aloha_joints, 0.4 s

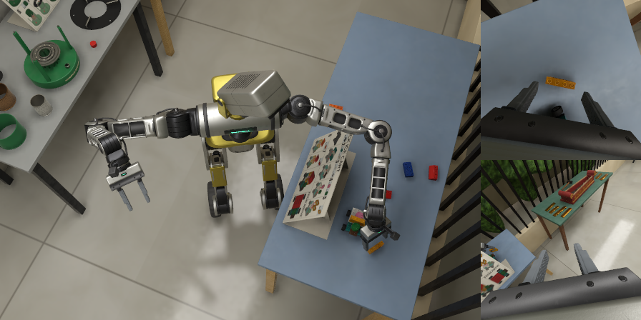R joints 134 95 -82 120 -75 81 12, 374 -355 490, 77 28 -57, 34 -94 0, 50. L joints 75 70 -96 83 -106 56 46, 490 477 69, 27 13 -95, 43 -90 0, 84. Torso joints 389. Base. Camera 924 -24 1914, -42 1 -91, 11 99 -4
[1.311, 1.218, -1.677, 1.445, -1.851, 0.985, 0.797, 0.76, 2.330, 1.657, -1.439, 2.101, -1.316, 1.406, 0.214, 0.45, 0.389, 0.000, 0.000, 0.000]

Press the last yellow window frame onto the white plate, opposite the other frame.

[1.289, 1.188, -1.678, 1.384, -1.837, 0.953, 0.768, 0.76, 2.330, 1.656, -1.439, 2.101, -1.316, 1.406, 0.214, 0.45, 0.389, 0.000, 0.000, 0.000]
